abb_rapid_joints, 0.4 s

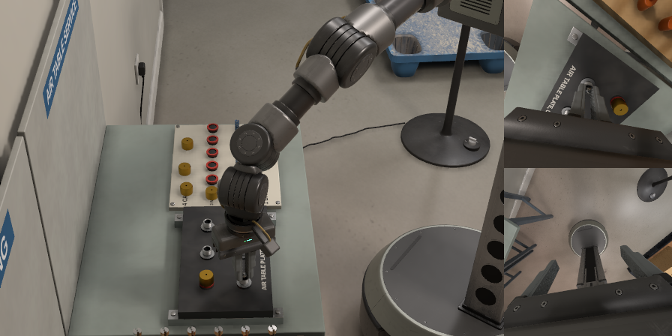R joints 122 10 -84 137 -73 29 -137, 310 -65 1236, 0 0 -100, 0 -100 0, 110. L joints 54 85 -127 37 -25 47 -137, 139 885 923, 0 0 -100, 52 85 0, 11. Torso joints 869. Camera -546 1775 2088, 47 -62 -63, -80 -60 1
T_ROB_R: MoveAbsJ [122.1,9.9,-84.2,136.7,-72.7,29.1,-136.9], vmax, fine, tool0;
T_ROB_R: g_MoveTo 110.0;
T_ROB_L: MoveAbsJ [54.2,84.9,-127.4,37.0,-25.3,47.0,-137.4], vmax, fine, tool0;
T_ROB_L: g_MoveTo 10.8;
Set_torso [868.9];

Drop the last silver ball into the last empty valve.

T_ROB_L: MoveAbsJ [53.9,84.9,-127.3,37.0,-25.0,47.0,-137.1], vmax, fine, tool0;
T_ROB_L: g_MoveTo 25.8;
